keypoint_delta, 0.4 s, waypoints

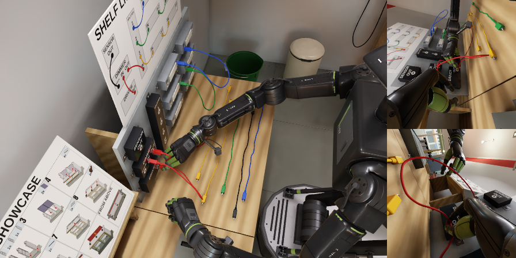R -153 992 569, -80 55 -25, -15 -57 -81, 1, tips 16 35 125, 16 57 126, 7 45 62, -10 43 55, -22 42 51. L -116 953 379, -66 70 26, -4 32 -95, 8, tips 15 -31 125, 15 -63 125, 6 -43 75, -10 -40 66, -22 -39 60. Base. Camera 1066, -4 80 60, 100 5 0

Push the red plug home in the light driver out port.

R496501503499497497501502504t503532484i507466482m500500500r500500500l501499501 L499500500501502496501499504t500500500i500499500m500500499r500500500l500500500 B500500500
